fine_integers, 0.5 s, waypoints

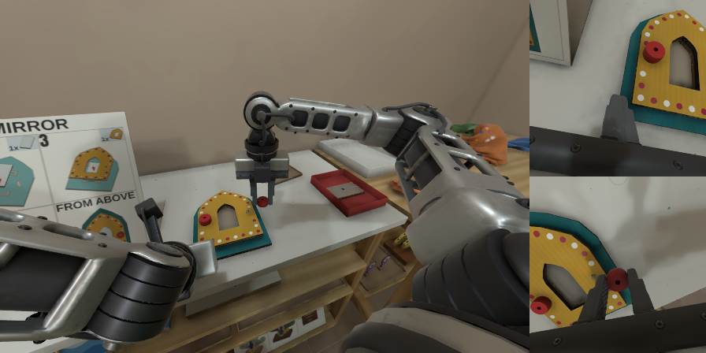R 389 -252 66, -1 0 -100, -57 -82 1, 26. L 374 -61 23, 64 -21 -74, -31 -95 0, 0. Base. Head -37 32. Camera 112 -53 342, 68 -51 -53, -60 -80 0
38889,-25198,6584,29925,-9394,-60,2647,37377,-6083,2277,27920,-4447,10781,0,0,0,0,-6374,5534

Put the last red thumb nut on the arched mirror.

40547,-22370,6506,30910,5372,92,0,37350,-6058,2027,27971,-4473,10694,0,2,-3,0,-6364,5533
